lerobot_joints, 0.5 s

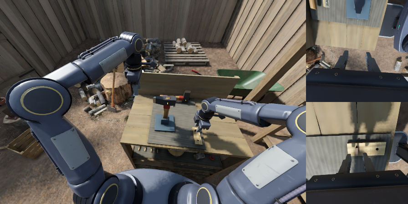R joints 12 24 15 109 -34 53 -69, 431 -243 71, 1 -2 -100, -100 -5 -1, 30. L joints -12 24 19 68 -25 99 -61, 470 140 321, 0 1 -100, -100 -3 0, 45. Torso joints 508. Base. Camera 53 8 664, 70 8 -71, 11 -99 0
{"right_j1.pos": 12.4, "right_j2.pos": 23.8, "right_j3.pos": 14.9, "right_j4.pos": 108.5, "right_j5.pos": -34.4, "right_j6.pos": 53.3, "right_j7.pos": -69.5, "right_grip.pos": 28, "left_j1.pos": -11.5, "left_j2.pos": 24.0, "left_j3.pos": 18.6, "left_j4.pos": 68.1, "left_j5.pos": -25.5, "left_j6.pos": 98.7, "left_j7.pos": -61.0, "left_grip.pos": 41, "t1.pos": 508.0, "forward.pos": 0.0, "left.pos": 0.0, "turn_left.pos": 0.0}

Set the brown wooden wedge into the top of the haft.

{"right_j1.pos": 13.5, "right_j2.pos": 24.7, "right_j3.pos": 14.3, "right_j4.pos": 108.0, "right_j5.pos": -33.4, "right_j6.pos": 52.7, "right_j7.pos": -69.1, "right_grip.pos": 28, "left_j1.pos": -11.5, "left_j2.pos": 24.0, "left_j3.pos": 18.6, "left_j4.pos": 68.2, "left_j5.pos": -25.5, "left_j6.pos": 98.7, "left_j7.pos": -61.0, "left_grip.pos": 41, "t1.pos": 508.0, "forward.pos": -0.1, "left.pos": -0.1, "turn_left.pos": 0.0}
